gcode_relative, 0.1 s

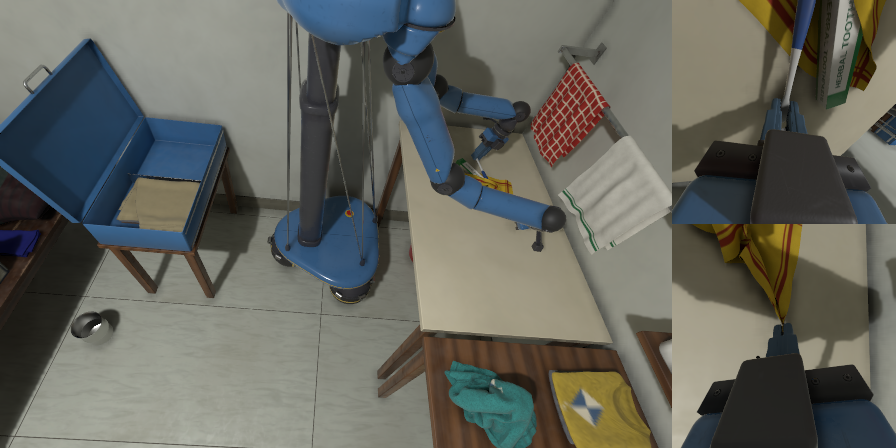R 627 -242 324, 21 58 -79, 93 13 34, 2. L 544 85 314, -29 -6 -96, -93 -22 30, 12. Base. Camera -99 -966 1215, 6 58 -81, 99 3 10

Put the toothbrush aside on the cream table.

T1 G91 G1 X0.0 Y0.0 Z0.0 A0.0 B0.0 C0.0 S0.0
T2 G91 G1 X0.0 Y0.2 Z0.3 A0.1 B0.2 C0.0 S2.2
